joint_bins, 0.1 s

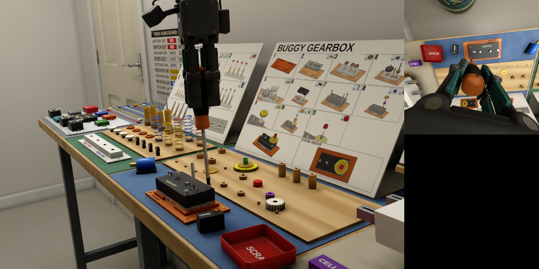R joints 113 38 64 108 -76 -74 104, 713 -121 198, 0 0 -100, 66 75 0, 30. Torso joints 709. Camera 213 -557 291, 73 64 -24, 65 -76 -6

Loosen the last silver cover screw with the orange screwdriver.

126 129 132 128 127 124 88 48 126
